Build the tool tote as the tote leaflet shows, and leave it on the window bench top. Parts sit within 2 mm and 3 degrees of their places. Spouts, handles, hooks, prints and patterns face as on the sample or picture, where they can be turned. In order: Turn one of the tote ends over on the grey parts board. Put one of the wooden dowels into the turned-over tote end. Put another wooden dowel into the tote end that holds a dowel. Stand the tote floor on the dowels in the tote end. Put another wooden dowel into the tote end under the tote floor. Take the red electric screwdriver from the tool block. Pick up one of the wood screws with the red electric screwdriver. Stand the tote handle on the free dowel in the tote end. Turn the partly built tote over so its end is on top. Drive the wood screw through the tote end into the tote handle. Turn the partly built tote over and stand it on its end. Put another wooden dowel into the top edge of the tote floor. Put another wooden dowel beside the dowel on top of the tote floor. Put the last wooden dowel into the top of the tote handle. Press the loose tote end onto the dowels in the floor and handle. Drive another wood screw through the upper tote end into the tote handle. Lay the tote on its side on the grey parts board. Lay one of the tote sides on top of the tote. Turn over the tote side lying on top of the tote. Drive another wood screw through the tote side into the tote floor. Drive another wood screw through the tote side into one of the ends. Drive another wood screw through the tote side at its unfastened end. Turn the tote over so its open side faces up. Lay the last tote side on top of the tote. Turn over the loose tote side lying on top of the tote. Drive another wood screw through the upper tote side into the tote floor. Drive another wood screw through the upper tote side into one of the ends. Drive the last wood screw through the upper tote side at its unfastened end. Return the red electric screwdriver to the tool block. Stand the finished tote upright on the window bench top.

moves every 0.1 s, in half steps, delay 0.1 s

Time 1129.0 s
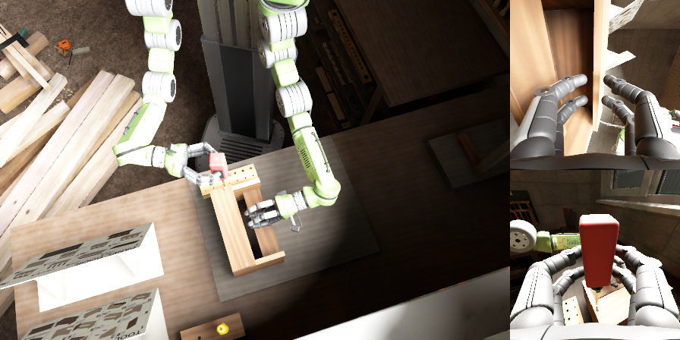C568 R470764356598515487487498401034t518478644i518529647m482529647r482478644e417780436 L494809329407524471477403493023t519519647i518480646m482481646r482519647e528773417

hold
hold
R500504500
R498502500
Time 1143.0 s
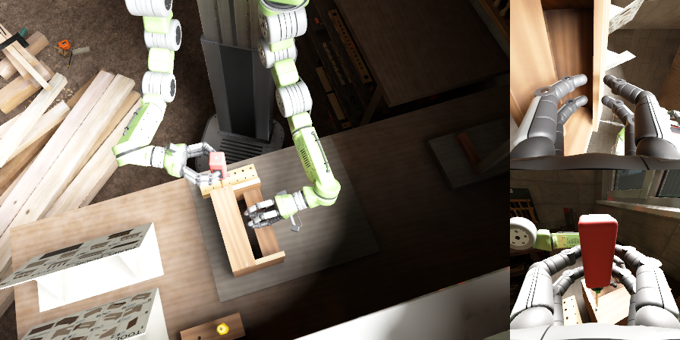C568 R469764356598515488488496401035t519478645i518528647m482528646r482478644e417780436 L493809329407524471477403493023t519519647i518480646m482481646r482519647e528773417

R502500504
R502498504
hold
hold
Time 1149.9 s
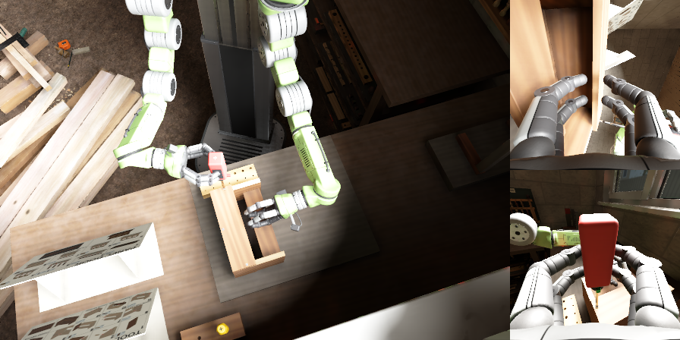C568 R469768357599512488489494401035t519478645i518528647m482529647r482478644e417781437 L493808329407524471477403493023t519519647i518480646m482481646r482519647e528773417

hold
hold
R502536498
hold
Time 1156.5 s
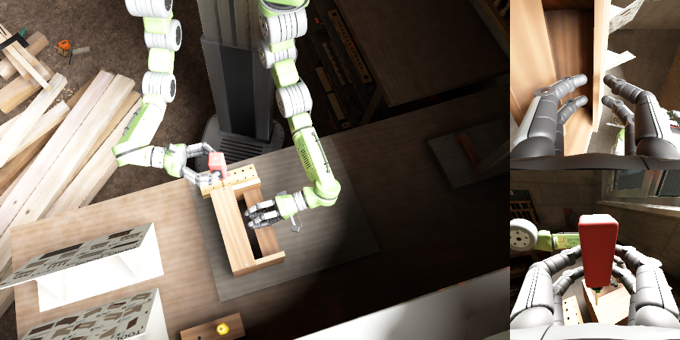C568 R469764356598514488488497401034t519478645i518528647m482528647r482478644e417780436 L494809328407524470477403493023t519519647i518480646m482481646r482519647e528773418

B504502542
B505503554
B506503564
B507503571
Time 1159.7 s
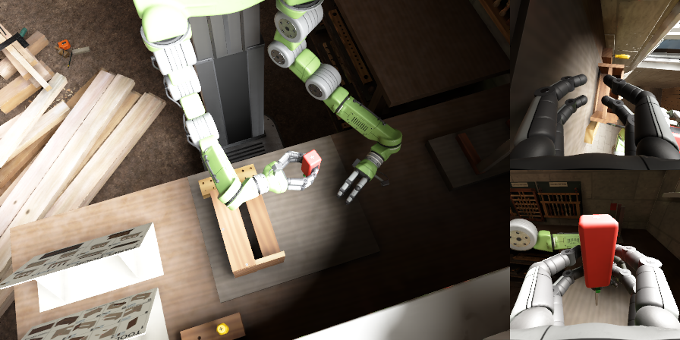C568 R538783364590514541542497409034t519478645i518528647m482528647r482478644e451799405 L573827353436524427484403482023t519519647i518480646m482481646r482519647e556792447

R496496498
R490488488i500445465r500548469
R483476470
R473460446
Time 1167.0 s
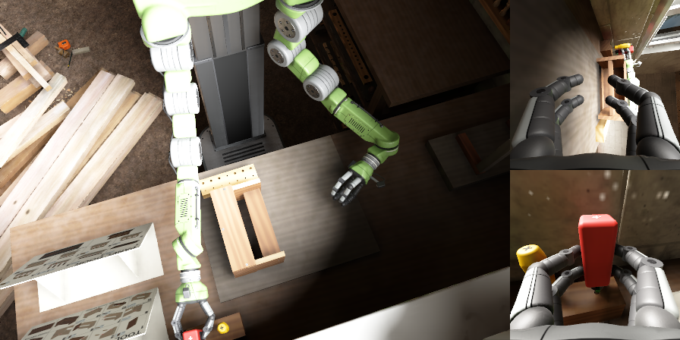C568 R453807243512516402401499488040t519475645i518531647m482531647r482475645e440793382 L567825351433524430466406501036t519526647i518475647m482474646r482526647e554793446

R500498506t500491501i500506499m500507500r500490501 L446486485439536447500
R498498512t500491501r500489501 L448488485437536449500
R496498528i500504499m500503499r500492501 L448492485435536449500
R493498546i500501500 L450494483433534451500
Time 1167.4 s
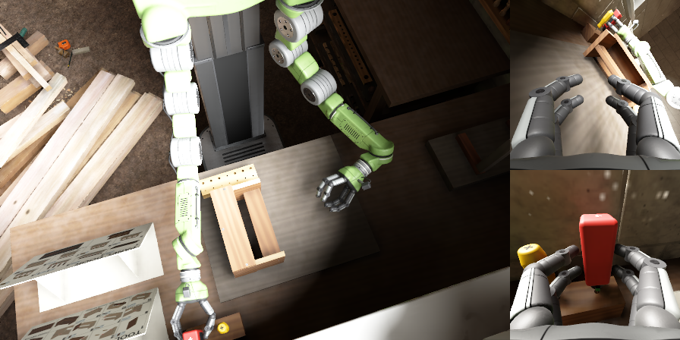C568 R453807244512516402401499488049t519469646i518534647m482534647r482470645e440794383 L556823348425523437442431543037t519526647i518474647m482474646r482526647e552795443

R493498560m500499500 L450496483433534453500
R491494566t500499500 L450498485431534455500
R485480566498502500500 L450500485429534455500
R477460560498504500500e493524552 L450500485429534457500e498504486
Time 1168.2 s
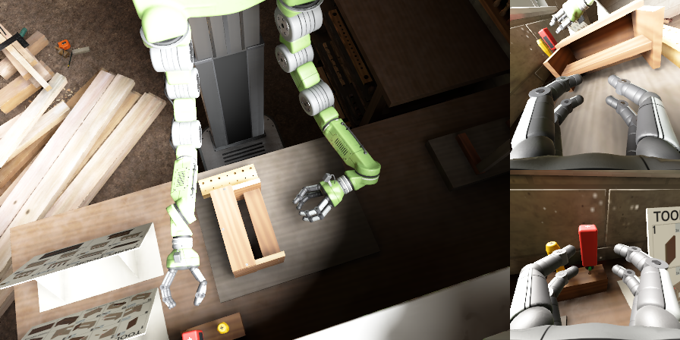C568 R445794267507516401400499493056t519464646i518536647m482536647r482465646e438802403 L534822340413523457472549582037t519526647i518474647m482474646r482526647e550799434

R431398545500516500500 L452500485425534465500
R425404549500516500500 L452500485425534467500
R419416551500518500500 L454498487431530469500
R411428552500520500500 L458498487438528475500
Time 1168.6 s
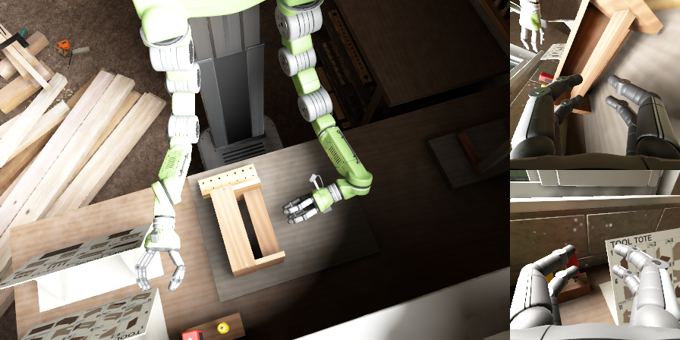C568 R432776275497516401400499503056t519464646i518536647m482536647r482465646e436799406 L525823337410525465504585552037t519526647i518474647m482474646r482526647e548800428

R401444556500522500500 L466498489454522481500
R397462558500522500500 L478498494472512488500
R395484560500522500500 L490498500486504494500
R393504560500522500500 L496498502
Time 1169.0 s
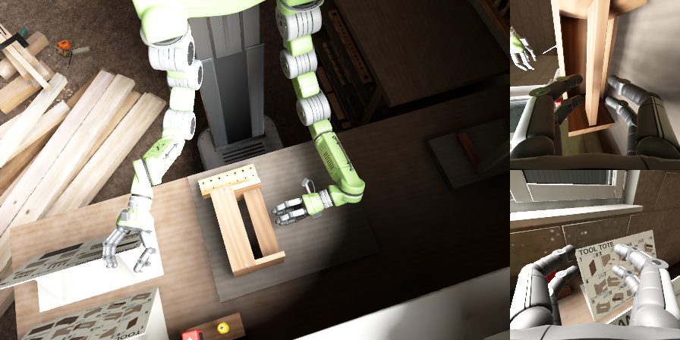C568 R410761287482516403402499518056t519464646i518536647m482536647r482465646e432796410 L516823334408528471526596511037t519526647i518474647m482474646r482526647e547800425

R397526560498522500500
R401544556500520500500
R409558552500518500500
R419564547500518502500
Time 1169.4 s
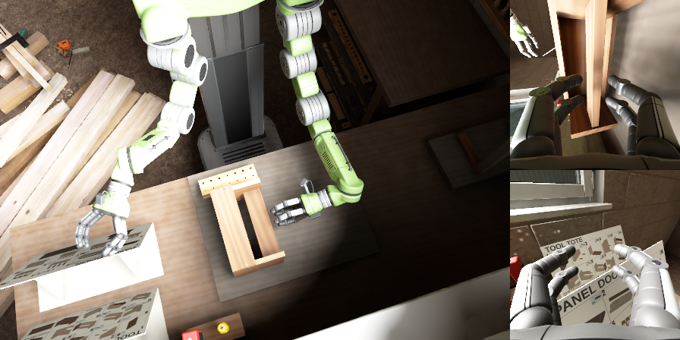C568 R388766300468516407405499533056t519464646i518536647m482536647r482465646e430800418 L515823334408528471526596508037t519526647i518474647m482474646r482526647e546800425

R433562541500514502500
R445556533500512500500
R460546527500510500500
R470538521
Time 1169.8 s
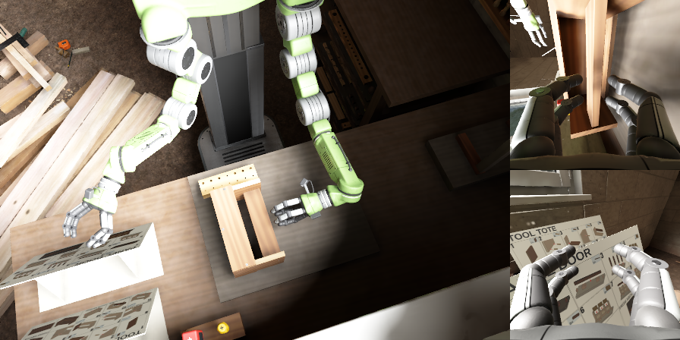C568 R374778308459516410409499541056t519464646i518536647m482536647r482465646e430804426 L515823334408528471526596509037t519526647i518474647m482474646r482526647e546800425

R476532518500506500500
R478530516
R482524514500504500500
R488516510
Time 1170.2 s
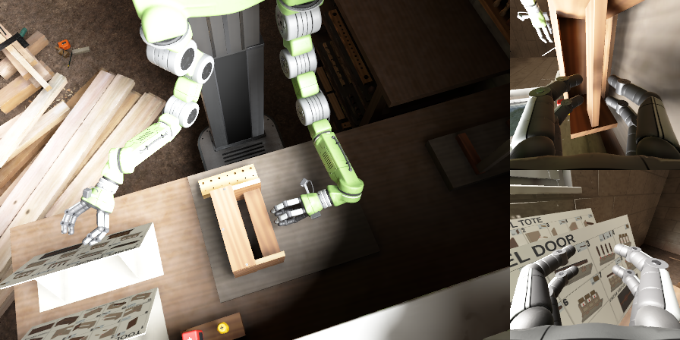C568 R367786312455516412411499545056t519464646i518536647m482536647r482465646e431806428 L515823334408528471526596509037t519526647i518474647m482474646r482526647e546800425

R494508506
hold
hold
hold
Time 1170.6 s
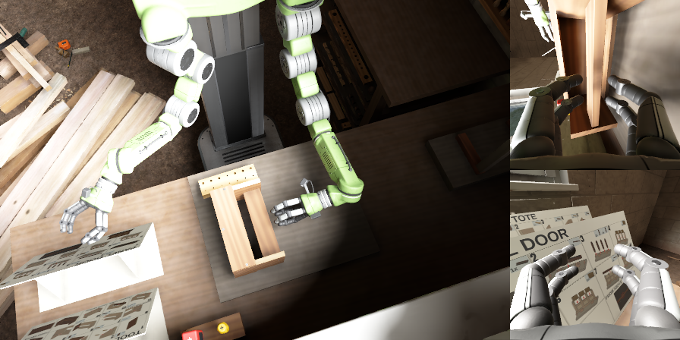C568 R365789313454516413411499546056t519464646i518536647m482536647r482465646e432806429 L515823334408528471526596509037t519526647i518474647m482474646r482526647e546800425

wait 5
L502498504
L504498504
hold
hold
L500500502
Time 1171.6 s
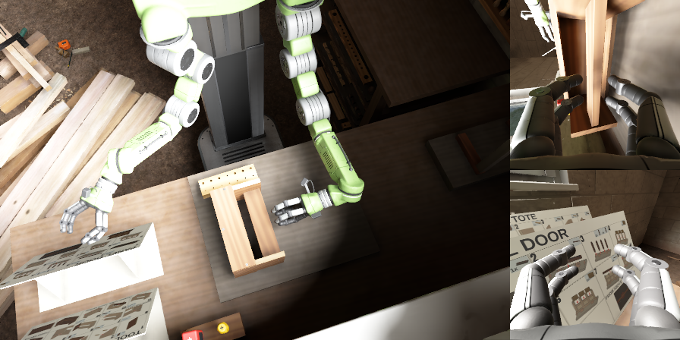C568 R365789313454516413411499546056t519464646i518536647m482536647r482465646e432806429 L516823335408528471526596509037t519526647i518474647m482474646r482526647e547800425

L494500500
L484502496
L474504494500502500500
L466508491
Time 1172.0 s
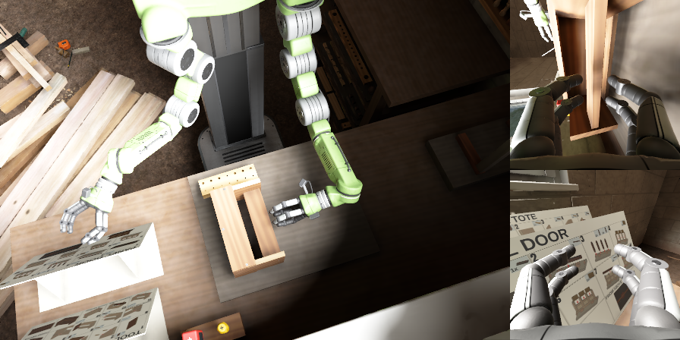C568 R365789313454516413411499546056t519464646i518536647m482536647r482465646e432806429 L514824334408528471526596508037t519526647i518474647m482474646r482526647e546800425

L464508489
L466508491
L474506496
L484504498
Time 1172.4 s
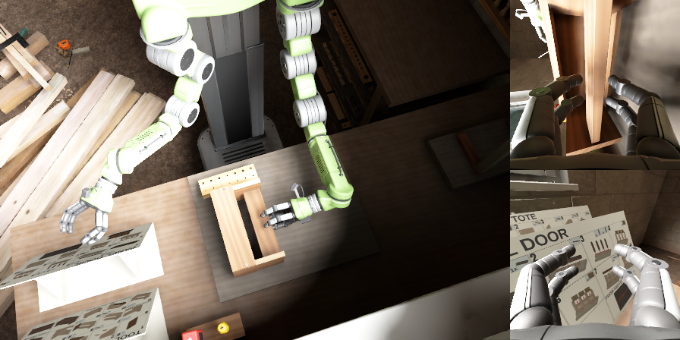C568 R365789313454516413411499546056t519464646i518536647m482536647r482465646e432806429 L507825332408528472526596509037t519526647i518474647m482474646r482526647e544800423

L494500500
hold
hold
Lt500494500i500505500m500505500r500495500
hold
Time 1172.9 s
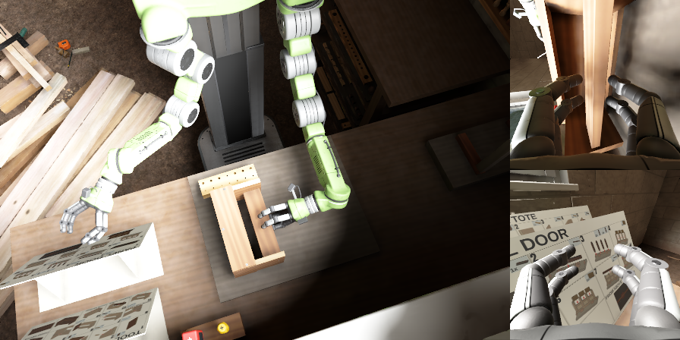C568 R365789313454516413411499546056t519464646i518536647m482536647r482465646e432806429 L505826331408528472526596508036t519526647i518474647m482474646r482526647e543801423

Lt500494500i500505500r500495500
Lt500494500i500505500m500505500r500495500
Lt500494500i500505500m500505500r500495500
Lt500494500i500505500r500495500
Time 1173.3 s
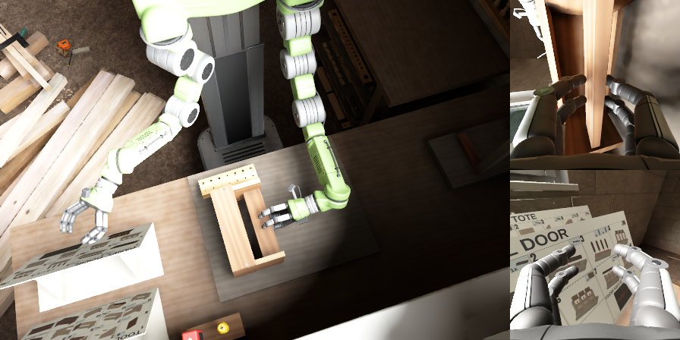C568 R365789313454516413411499546056t519464646i518536647m482536647r482465646e432806429 L505826331408528472526596508022t519518647i518480647m482480646r482520647e543801423

Lt500494500i500505500m500505500r500495500
L500498502t500500499i500505500m500505500r500495500
Li500500499m500499500r500494500
Lt500489495i500512495m500511495r500488495
Lt500473488i500532483m500531483r500468482
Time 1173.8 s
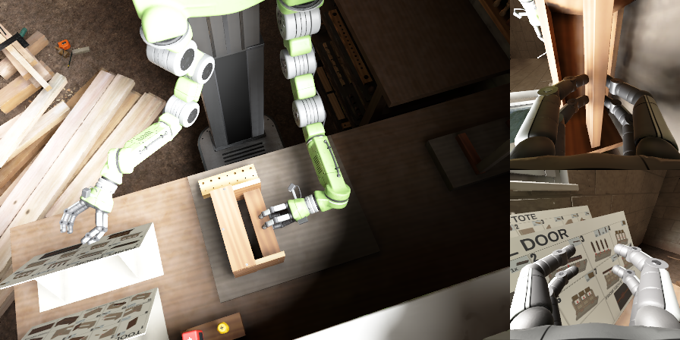C568 R365789313454516413411499546056t519464646i518536647m482536647r482465646e432806429 L505826331408528472526596508017t519516647i518483647m482483647r482515648e543801423

Lt500462477i500547466m500547466r500454464
L500494502500500498500t500461474i500550461m500549462r500451460
L500488502500500494500r500452460
L498478502502498488500i500548462m500548463
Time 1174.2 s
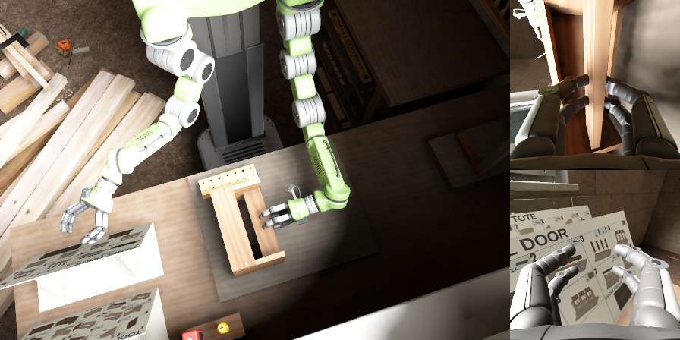C568 R365789313454516413411499546056t519464646i518536647m482536647r482465646e432806429 L505826331408528472527596509012t519513646i518486645m482486645r482513646e543801423

L496464500504498480500i500548463m500547464
L494456500508500476500
L494450500508500472500
L492450498509500468500
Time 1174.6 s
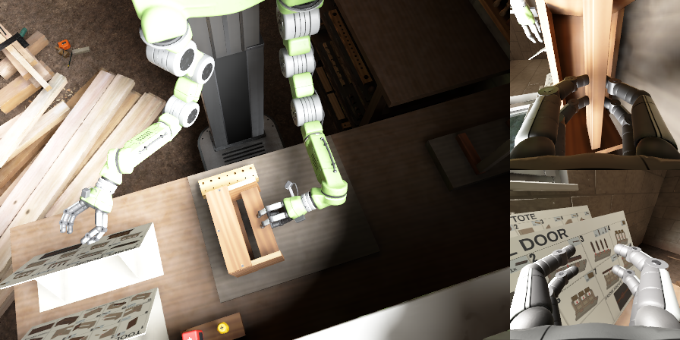C568 R364789313454516413411499546056t519464646i518536647m482536647r482465646e432806429 L503821331412540473538592512012t519513646i518486645m482486645r482513646e541799423

L492448498511500466500
L490448498511498464500
L488454498511498464500
L486458498511500464500
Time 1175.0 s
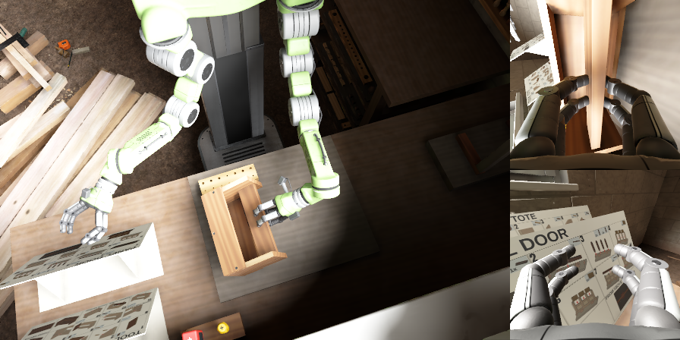C568 R365789313454516413411499546056t519464646i518536647m482536647r482465646e432806429 L501811330427564477561577519011t519513646i518486645m482486645r482513646e538792419

L486462498511500464500
L484466498511500462500
L484472498511500462500
L484474498511500464500
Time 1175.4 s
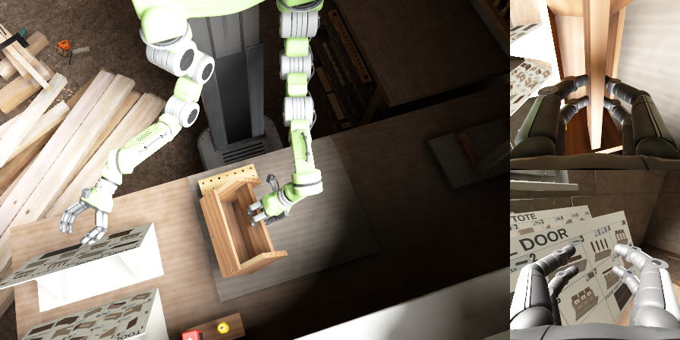C568 R365789313454516413411499546056t519464646i518536647m482536647r482465646e432806429 L497806329447583483580555525011t519512646i518485646m482486645r482513646e532782412

L484478498511500464500
L484478498511500464500i500549461
L484476498511500464500
L486470498511500464500t500464475i500550460m500548462r500453462
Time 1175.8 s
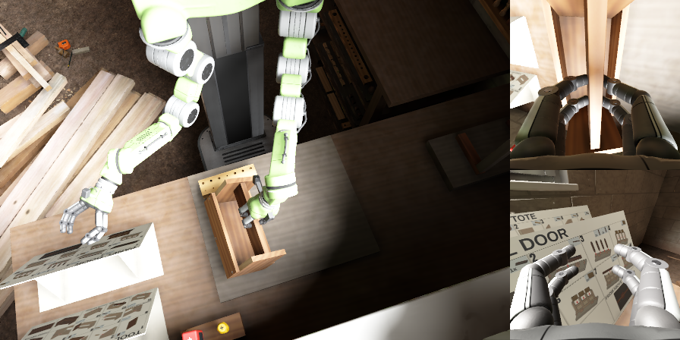C568 R365790313454516413411499546056t519464646i518536647m482536647r482465646e432806429 L494803328471595491591530529011t519511645i518484647m482485646r482512645e523772406

L486460498509500466500t500466477i500552456m500551458r500456465
L494460502506500472500t500469480i500554454m500553455r500459469
L514468504504500478500
L544480505502500486500i500555453m500553455
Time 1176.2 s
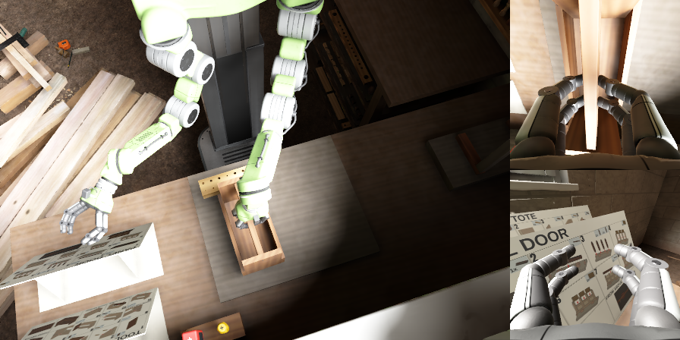C568 R365789313454516413411499546056t519464646i518536647m482536647r482465646e432806429 L493799327493600498595507530010t519508644i518482648m482482648r482509643e515760400

L574490505500500494500e528492500
Re498504498 L596494510500500498500e544494511
L604494516e548500515
L602490520e548506515
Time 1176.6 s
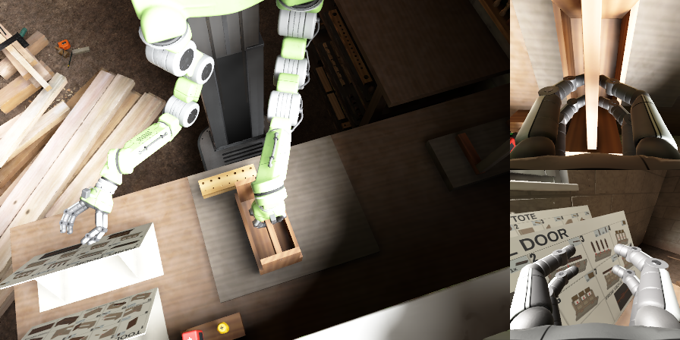C568 R365790313454516413411499546056t519464646i518536647m482536647r482465646e432806429 L509798328500600500595500530011t519509644i518483648m482483647r482510644e519758401

R500496504498502500500 L598484520e546502515
Re500500500 L598480522e546490517
Re500502498 L598478526e546486519
L600478528e544490515
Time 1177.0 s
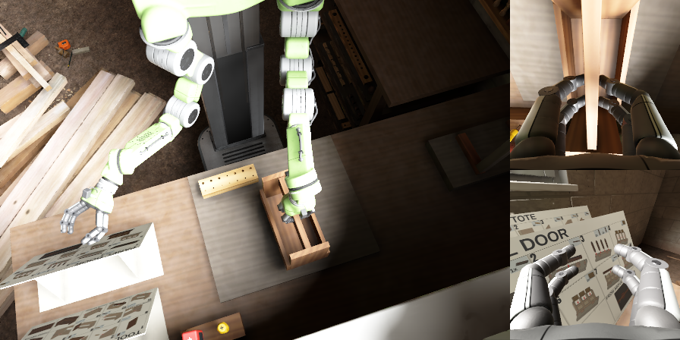C568 R365790313453516413412499547056t519464646i518536647m482536647r482465646e432807429 L528798331500600500595500530011t519509644i518483648m482483647r482510644e529759405

Re500502498 L597476530t499468480i500554453m500552455r500458469e544490515
L597474530e542490513
Re498502498 L597474532e542488515
L595478534e542490511
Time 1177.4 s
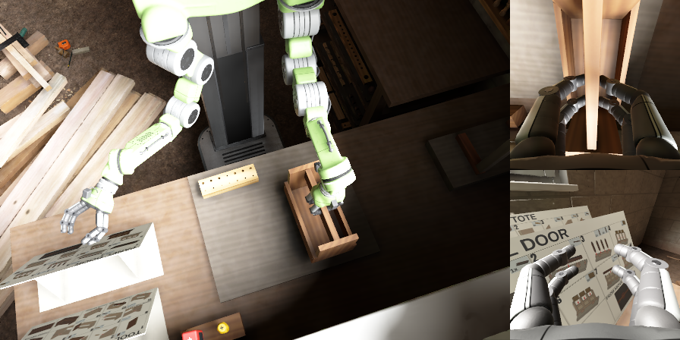C568 R365790313453516413412499547056t519464646i518536647m482536647r482465646e432807429 L548795336500600500595500530011t518510645i518483648m482483647r482510644e539758409

L595478534e542490511
L595480534e544492509
L595484534e544494507
L595490534e544492507
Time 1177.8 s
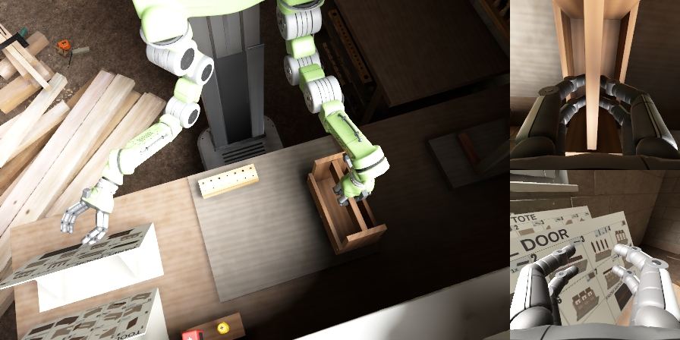C568 R365789313453516413412499547056t519464646i518536647m482536647r482465646e432807429 L572792343500600500595500530011t518510645i518484648m482484647r482510644e548757412

L597492532e544490507
R498498504 L595496532t500468480i500553452m500552455e546496507
L593504532e546500505
L591508532e546500507
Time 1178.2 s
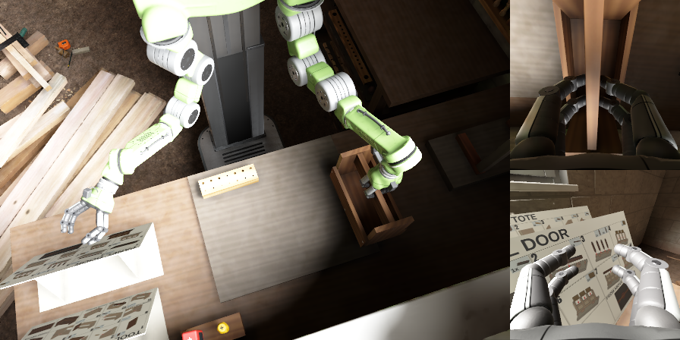C568 R365790313453516413412499547056t519464646i518536647m482536647r482465646e432807429 L592793349499600500595501530011t518510645i518484647m482484647r482510644e558757414

Re498500498 L589512530e546506503
Re500498498 L580514525e544512499
L566514519m500552454r500458470e536504501
L552512515e528494500
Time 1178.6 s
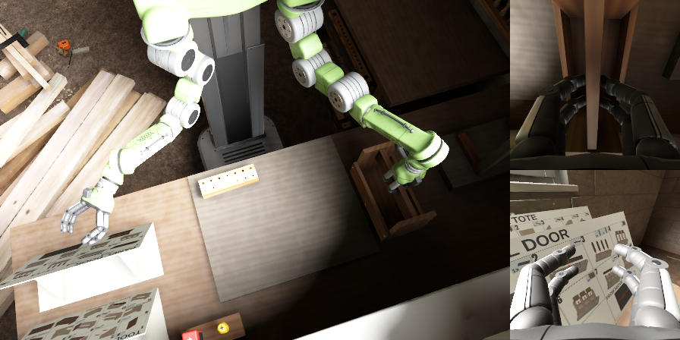C568 R365789313453515413412499547056t519464646i518536647m482536647r482465646e432808429 L611798354499600500595501530011t518510645i518484647m482484647r482511644e567758415

L538508513
L528508510
L518512506
L510514504
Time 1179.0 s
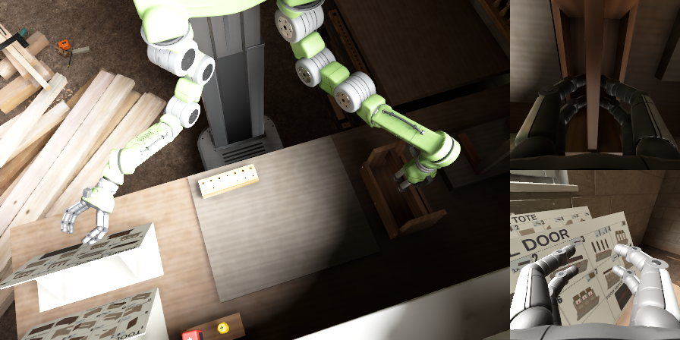C568 R365789313453515413412499547056t519464646i518536647m482536647r482465646e432807429 L620803357500600500595500530011t518511645i518484647m482484647r482511645e573759415

L502514504
L496512504
L496506502
L496504502
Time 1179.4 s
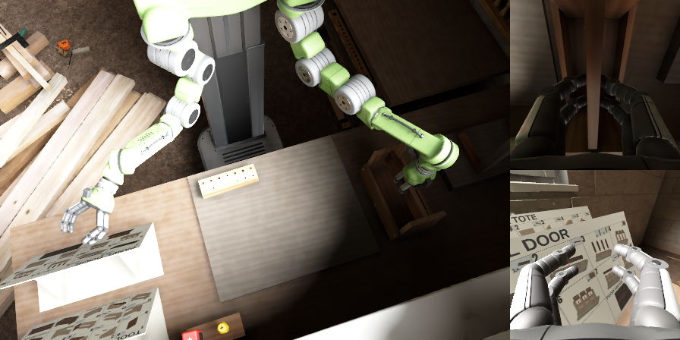C568 R365789313453515413412499547056t519464646i518536647m482536647r482465646e432807429 L621808357500600500595500530011t518511645i518484647m482484647r482511645e573763415

L496502504
L496500504t500468480i500552451m500551453r500457470
L496498502
hold
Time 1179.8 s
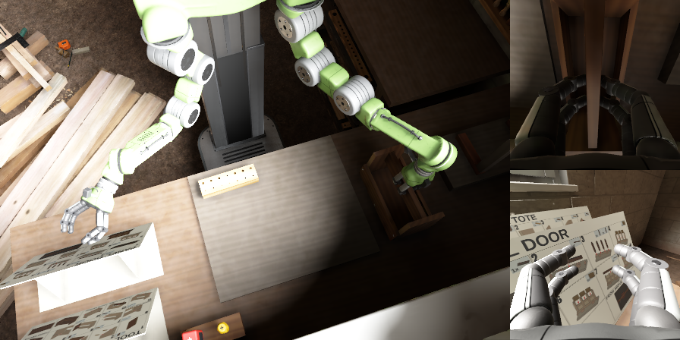C568 R365789313453515413412499547056t519464646i518536647m482536647r482465646e432807429 L621810357500600500595500530011t518511645i518484647m482484647r482511645e573764415

hold
L498504502t500475487i500544468m500543469r500466480
Lt500491496i500518492m500517492r500487495
L498500504t500501500i500500501m500499500r500500501
L500500504500500500500t500501500i500499500r500501500
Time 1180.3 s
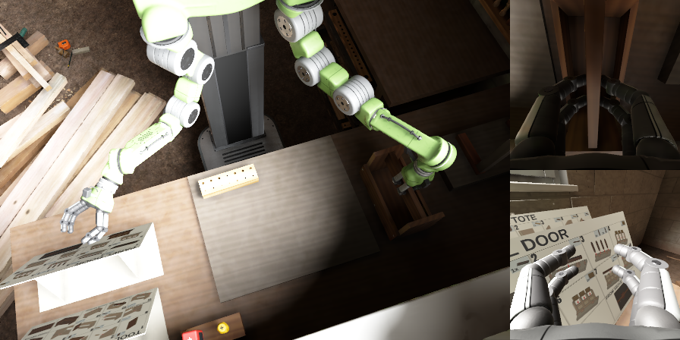C568 R365789313453515413412499547056t519464646i518536647m482536647r482465646e432807429 L621810357501600500595499530012t519511645i518484647m482484647r482512645e573764415

L500500504t500502500i500499500m500499500r500501500
L500496504t500502500i500499499m500499500r500502500
L500486504t500506500i500496499m500496500r500506500
L498470502t500512500i500490498m500489499r500514500
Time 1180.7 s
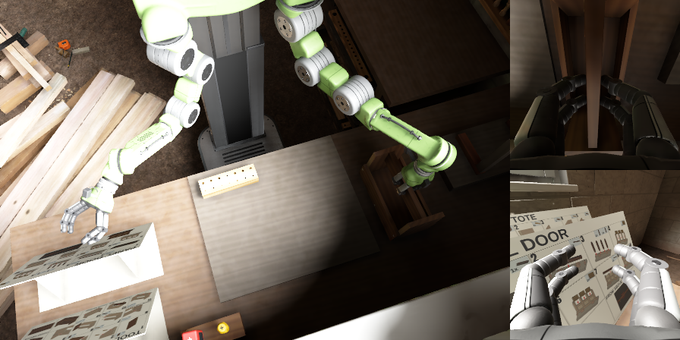C568 R365789313453515413412499547056t519464646i518536647m482536647r482465646e432807429 L621810357501600500595499530017t519514646i518481648m482481647r482514646e573764415

L498454502t500517501i500485499m500485499r500517501
L498442502i500489500m500489500r500514501
L498436502m500494500
L498434502t500503500
